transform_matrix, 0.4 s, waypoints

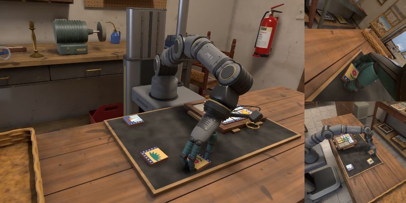R 611 -246 25, 0 0 -100, 14 -99 0, 49, tips 12 8 105, 18 68 105, 4 70 105. Base. Camera 927 -573 372, -79 46 -41, 49 87 5
matrix: 0.990 0.142 -0.002 0.611 0.142 -0.990 -0.001 -0.246 -0.002 0.000 -1.000 0.025; gripper: 0.049; thumb: 0.012 0.008 0.105; index: 0.018 0.068 0.105; middle: 0.004 0.070 0.105
base: 0.000 0.000 0.000

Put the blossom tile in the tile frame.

matrix: 0.963 0.270 0.012 0.589 0.270 -0.963 -0.004 -0.226 0.011 0.007 -1.000 0.060; gripper: 0.034; thumb: 0.014 0.019 0.104; index: 0.017 0.060 0.104; middle: 0.004 0.066 0.104
